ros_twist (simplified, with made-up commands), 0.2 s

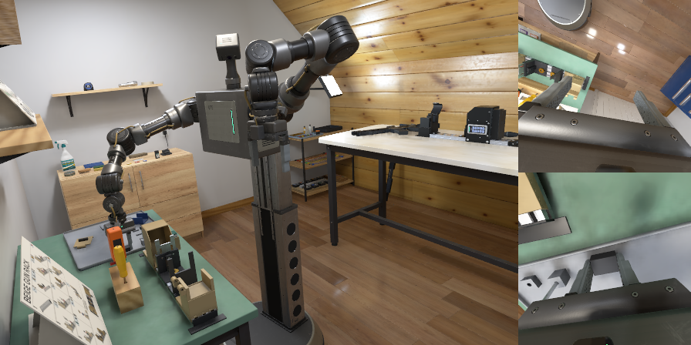R 553 -210 873, 0 0 -100, 99 -15 0, 41. L 353 513 1282, 0 0 -100, 0 100 0, 110. Base. Camera 995 1217 1527, -62 -73 -27, -74 67 -9

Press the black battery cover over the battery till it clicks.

right_twist: {linear: {x: -0.010, y: 0.012, z: 0.111}, angular: {x: -0.01, y: 0.01, z: 0.13}}
right_gripper: {position: 0.030}
left_twist: {linear: {x: 0.000, y: 0.000, z: 0.000}, angular: {x: 0.00, y: 0.00, z: 0.00}}
left_gripper: {position: 0.110}
cmd_vel: {linear: {x: 0.000, y: 0.000}, angular: {z: 0.00}}
